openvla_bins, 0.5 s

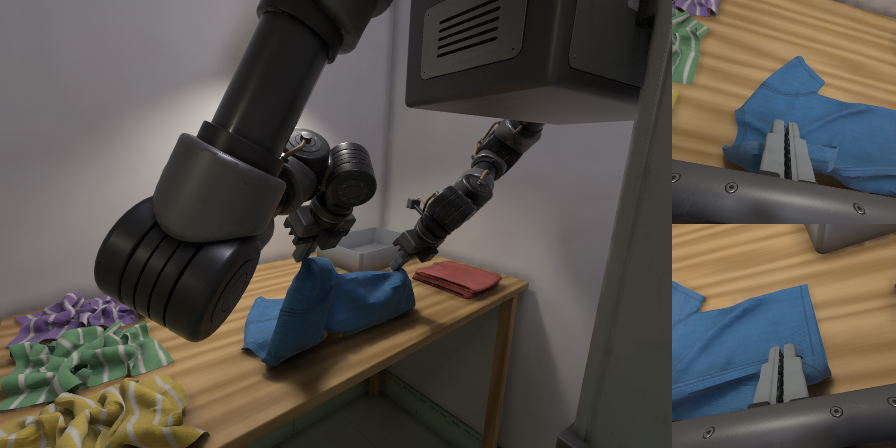R 149 100 814, -42 63 66, 78 -12 61, 3. L -66 58 630, -42 63 65, 78 -12 61, 3. Base. Camera 391, 2 -98 -21

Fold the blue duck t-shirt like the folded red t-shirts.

144 161 113 115 130 119 3 144 161 114 115 130 118 1 128 128 128
